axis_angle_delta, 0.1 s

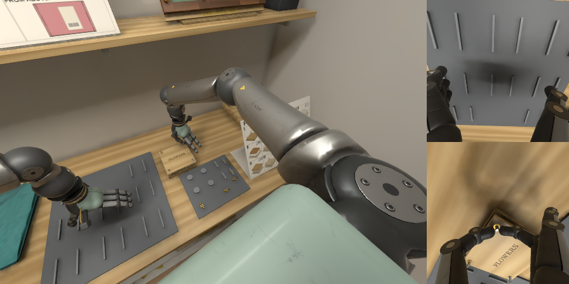R 665 -217 57, 0 0 -100, -84 -54 0, 6, tips 0 -14 129, 23 87 142, 0 9 131, -23 92 138. L 491 185 106, 0 1 -100, 12 99 1, 126, tips 0 92 134, 23 -90 136, 0 -90 136, -23 -90 137. Base. Head -34 49. Camera 121 -43 696, 54 -37 -75, -56 -83 0

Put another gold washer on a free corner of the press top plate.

right position: -0.1 0.1 0.0; rotation: 0.35 0.48 0.81 0.2; gripper: 1.1; thumb: 0.0 -0.4 0.0; index: 0.0 0.4 -0.3; middle: 0.0 0.4 0.0; ring: 0.0 0.2 -0.2
left position: 0.0 0.0 0.0; thumb: 0.0 0.0 0.0; index: 0.0 0.1 0.0; middle: 0.0 0.0 0.0; ring: 0.0 0.1 0.0
base: 0.0 0.0 0.0
head: 0.1 0.0
